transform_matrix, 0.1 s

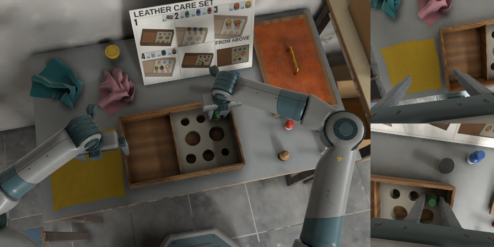R 653 -144 44, 0 0 -100, 0 -100 0, 42. L 550 251 134, 0 0 -100, 0 -100 0, 128. Base. Camera 265 48 1264, 29 -6 -95, -17 -99 1
right matrix: 1.000 0.000 0.004 0.653 0.000 -1.000 -0.002 -0.144 0.004 0.002 -1.000 0.044; gripper: 0.042
left matrix: 1.000 0.000 -0.003 0.550 0.000 -1.000 0.000 0.251 -0.003 0.000 -1.000 0.134; gripper: 0.128
base: 0.000 0.000 0.000

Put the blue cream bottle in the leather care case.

right matrix: 1.000 0.000 0.004 0.655 0.000 -1.000 -0.002 -0.146 0.004 0.002 -1.000 0.086
left matrix: 1.000 0.000 -0.001 0.549 0.000 -1.000 0.000 0.251 -0.001 0.000 -1.000 0.134
